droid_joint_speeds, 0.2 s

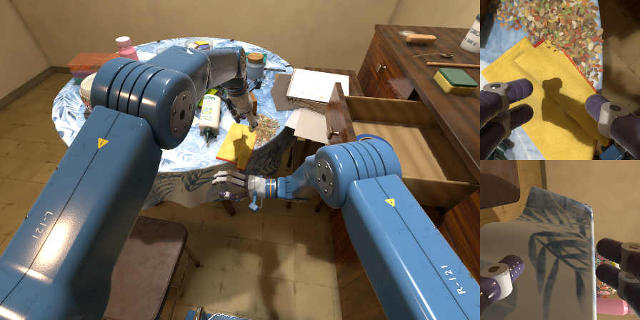R joints 101 -18 75 103 -76 -155, 554 138 729, 0 98 -17, 0 17 98, 59, tips 0 -39 145, 12 37 147, -12 37 147. L joints 121 -11 50 14 -54 47, 740 82 846, 24 -15 -96, -72 -69 -7, 42, tips 0 30 145, 12 -30 147, -12 -30 147. Torso joints 560. Head 9 47. Camera 154 12 1320, 66 10 -74, 15 -99 0

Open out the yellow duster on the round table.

[0.00, 0.00, 0.00, 0.00, 0.00, 0.00, 0.53, 0.000, 0.000, 0.000, 0.000, 0.000, 0.000, 0.000, 0.000, 0.000, -0.18, -0.01, -0.21, -0.04, -0.23, -0.60, 0.67, 0.000, 0.000, 0.000, 0.000, 0.000, 0.000, 0.000, 0.000, 0.000, 0.000, 0.00, 0.00]
